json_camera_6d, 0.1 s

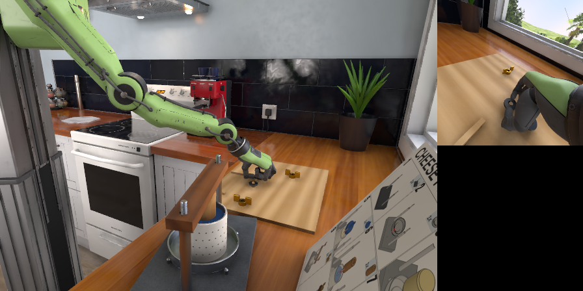R 133 114 865, 5 84 54, 99 1 -12, 13, tips 17 27 106, 17 66 108, 6 44 68, -10 40 60. Base. Camera 373, 1 -96 -29
{"arm": {"position": [0.133, 0.114, 0.865], "rotation": [0.103, -0.539, 0.836, 0.993, 0.011, -0.115], "gripper": 0.013, "thumb": [0.017, 0.027, 0.106], "index": [0.017, 0.066, 0.108], "middle": [0.006, 0.044, 0.068], "ring": [-0.010, 0.040, 0.060]}, "base": [0.000, 0.000, 0.000]}

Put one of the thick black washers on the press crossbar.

{"arm": {"position": [0.133, 0.108, 0.864], "rotation": [0.101, -0.541, 0.835, 0.994, 0.011, -0.113], "gripper": 0.010, "thumb": [0.016, 0.027, 0.106], "index": [0.018, 0.062, 0.107], "middle": [0.006, 0.044, 0.067], "ring": [-0.010, 0.041, 0.058]}, "base": [0.000, 0.000, -0.001]}
